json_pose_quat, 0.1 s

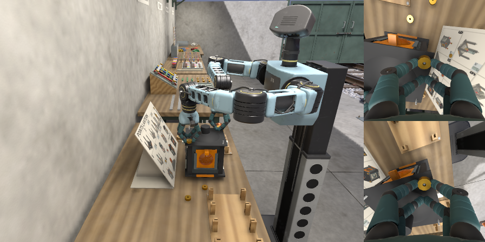R 342 3 196, 3 8 -100, -96 29 0, 18, tips 18 -17 130, 19 17 131, -19 4 127, -19 -7 127. L 488 117 197, 1 -8 -100, 99 16 0, 19, tips 18 17 130, 19 -17 131, -19 -5 127, -19 6 126. Base. Camera 492 1059 676, 2 -92 -39, -100 -2 0
{"right": {"position": [0.342, 0.003, 0.196], "rotation": [0.033, -0.596, 0.802, 0.022], "gripper": 0.018, "thumb": [0.018, -0.017, 0.130], "index": [0.019, 0.017, 0.131], "middle": [-0.019, 0.004, 0.127], "ring": [-0.019, -0.007, 0.127]}, "left": {"position": [0.488, 0.117, 0.197], "rotation": [0.031, 0.647, 0.761, -0.026], "gripper": 0.019, "thumb": [0.018, 0.017, 0.130], "index": [0.019, -0.017, 0.131], "middle": [-0.019, -0.005, 0.127], "ring": [-0.019, 0.006, 0.126]}, "base": [0.000, 0.000, 0.000]}

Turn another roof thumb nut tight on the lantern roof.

{"right": {"position": [0.352, -0.004, 0.196], "rotation": [0.042, -0.294, 0.955, 0.011], "gripper": 0.004, "thumb": [0.018, -0.004, 0.125], "index": [0.019, -0.004, 0.122], "middle": [-0.019, -0.006, 0.122], "ring": [-0.019, 0.003, 0.122]}, "left": {"position": [0.476, 0.119, 0.197], "rotation": [0.020, 0.862, 0.505, -0.040], "gripper": 0.004, "thumb": [0.018, 0.003, 0.124], "index": [0.019, 0.005, 0.121], "middle": [-0.019, 0.005, 0.121], "ring": [-0.019, -0.003, 0.122]}}
